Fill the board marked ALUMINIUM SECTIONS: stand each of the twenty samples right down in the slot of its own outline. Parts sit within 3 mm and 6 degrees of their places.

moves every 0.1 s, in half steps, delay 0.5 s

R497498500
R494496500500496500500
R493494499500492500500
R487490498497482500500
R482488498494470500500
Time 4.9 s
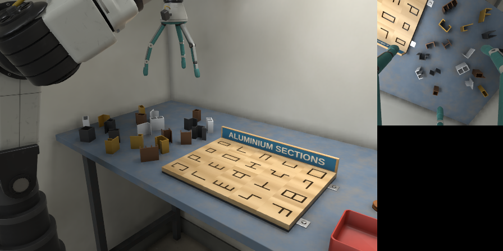C520 R491544495500600500429500571175t500404700i583548700m417548700e519464411

R473482498492454500500
R466478497492440500500
R462472495490430498500
R458472494490426498500
R458472494490426496500
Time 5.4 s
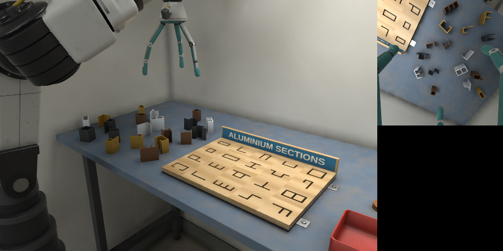C520 R490543495500600499425500566175t500404700i583548700m417548700e519465411

R458472494490426496500
R460474494492432494500
R465476495493442496500
R473482495494456497500
R482488496497470497500
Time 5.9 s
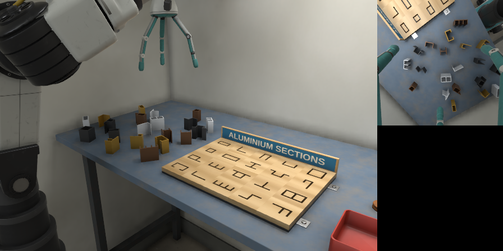C520 R483538494502600493403504524175t500404700i583548700m417548700e516464416

R489492497497482497500
hold
hold
hold
hold
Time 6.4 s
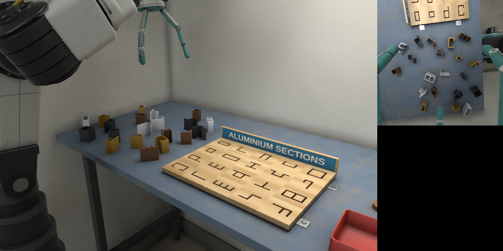C520 R477533493509599490402507479175t500404700i583548700m417548700e512462421

hold
hold
R494496500
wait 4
R503502494500498500500
R511504486500494500500
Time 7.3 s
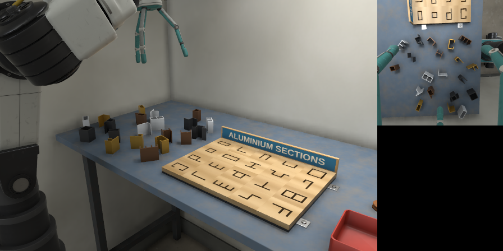C520 R476533492511599489404508474175t500404700i583548700m417548700e511462422

R531510469500486500500e529506461
R550514454500480500500
R571520436500472500500
R587526423500468500500
R597530413500462500500
R601532409500460500500
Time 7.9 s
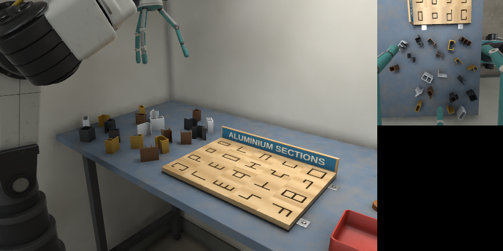C520 R477533491511599489404508472175t500404700i583548700m417548700e512462421

R603532408500460500500e551544375
R603532408500460500500e542548372
R603532408499460499500e534548369
R603532408499460499500e527556370
R603532408499460499500e517556371
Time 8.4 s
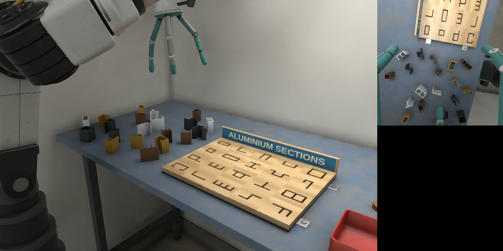C520 R495539476513599493413508451175t500404700i583548700m417548700e523467403

R606532408499460499500e508560371
R606532408499460499500e498556376
R603530408499460499500e491558380
R601530409500460500500e484556387
R598528412500462500500e480554397
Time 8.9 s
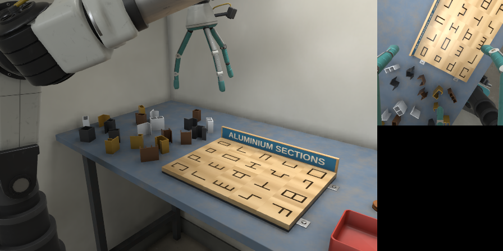C520 R518546456514599497432508427175t500404700i583548700m417548700e532477375

R587526423499466499500
R571522436499472499500
R550514457499480499500
R531508472499486499500
R514502486
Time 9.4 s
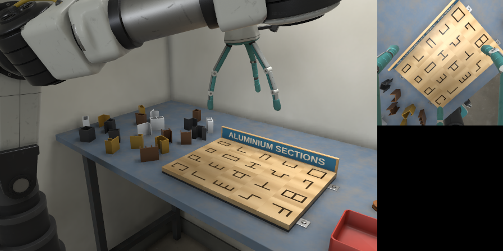C520 R541554436514599502457507410175t500404700i583548700m417548700e531489349

hold
hold
hold
hold
hold
